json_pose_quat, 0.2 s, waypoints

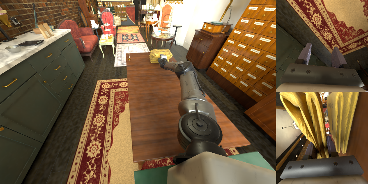R 207 -1058 86, 28 -96 -2, 0 2 -100, 29. L 540 136 70, 0 0 -100, -92 38 0, 60. Base. Head -74 45. Camera 183 -78 515, 20 -68 -71, -96 -28 0
{"right": {"position": [0.207, -1.058, 0.086], "rotation": [0.100, -0.099, 0.708, -0.691], "gripper": 0.029}, "left": {"position": [0.540, 0.136, 0.070], "rotation": [0.001, 0.555, -0.832, -0.002], "gripper": 0.060}, "base": [0.000, 0.000, 0.000], "head": [-1.289, 0.787]}

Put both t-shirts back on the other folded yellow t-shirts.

{"right": {"position": [0.208, -1.058, 0.080], "rotation": [0.100, -0.099, 0.707, -0.693], "gripper": 0.000}, "left": {"position": [0.541, 0.136, 0.070]}}
